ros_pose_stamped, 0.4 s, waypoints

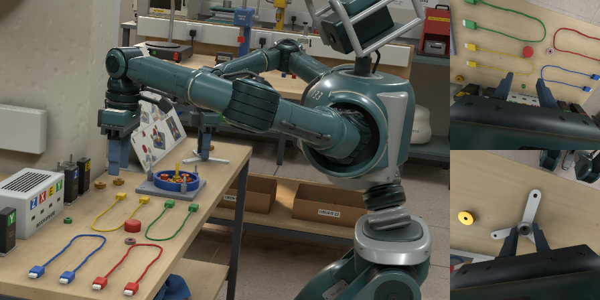R 428 -225 22, 0 0 -100, -47 88 0, 31. L 484 353 132, 0 1 -100, -1 100 1, 49. Base. Camera 38 1747 574, 16 -95 -26, -98 -19 9
right_pose: {position: {x: 0.4280, y: -0.2250, z: 0.0223}, orientation: {x: 0.242, y: -0.970, z: 0.000, w: 0.002}}
right_gripper: {position: 0.0307}
left_pose: {position: {x: 0.4844, y: 0.3530, z: 0.1322}, orientation: {x: -0.003, y: 1.000, z: 0.004, w: 0.002}}
left_gripper: {position: 0.0485}
base: {forward: 0.0000, left: 0.0000, turn_left: 0.000}

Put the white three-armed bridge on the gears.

right_pose: {position: {x: 0.4280, y: -0.2251, z: 0.0540}, orientation: {x: 0.242, y: -0.970, z: 0.000, w: 0.002}}
right_gripper: {position: 0.0000}
base: {forward: -0.0002, left: -0.0001, turn_left: 0.000}
